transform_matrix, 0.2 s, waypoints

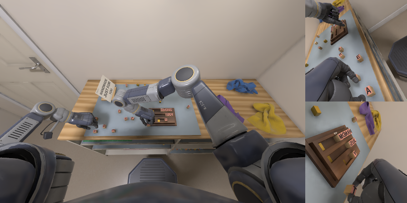R 356 26 82, -37 -6 -93, 18 -98 0, 7, tips 15 30 124, 15 61 125, 7 44 71, -10 40 63, -21 39 57. L 334 366 72, 0 0 -100, -17 99 0, 16, tips 15 -25 124, 15 -69 125, 6 -44 74, -10 -40 66, -21 -39 60. Base. Head 0 54. Camera 106 3 666, 58 0 -82, 0 -100 0
right matrix: 0.913 0.176 -0.369 0.356 0.164 -0.984 -0.064 0.026 -0.375 -0.002 -0.927 0.082; gripper: 0.007; thumb: 0.015 0.030 0.124; index: 0.015 0.061 0.125; middle: 0.007 0.044 0.071; ring: -0.010 0.040 0.063; little: -0.021 0.039 0.057
left matrix: -0.986 -0.167 -0.001 0.334 -0.167 0.986 0.002 0.366 0.001 0.003 -1.000 0.072; gripper: 0.016; thumb: 0.015 -0.025 0.124; index: 0.015 -0.069 0.125; middle: 0.006 -0.044 0.074; ring: -0.010 -0.040 0.066; little: -0.021 -0.039 0.060
base: 0.000 0.000 0.000
head: -0.001 0.951

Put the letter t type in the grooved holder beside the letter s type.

right matrix: 0.812 0.482 -0.330 0.374 0.447 -0.876 -0.181 0.004 -0.376 -0.001 -0.927 0.095; gripper: 0.000; thumb: 0.016 0.040 0.121; index: 0.017 0.052 0.122; middle: 0.007 0.044 0.068; ring: -0.010 0.040 0.061; little: -0.020 0.040 0.055
left matrix: -0.986 -0.167 -0.001 0.334 -0.167 0.986 0.003 0.366 0.001 0.003 -1.000 0.071; index: 0.015 -0.068 0.125; middle: 0.006 -0.044 0.075; ring: -0.010 -0.040 0.065; little: -0.021 -0.040 0.059
head: -0.002 0.950
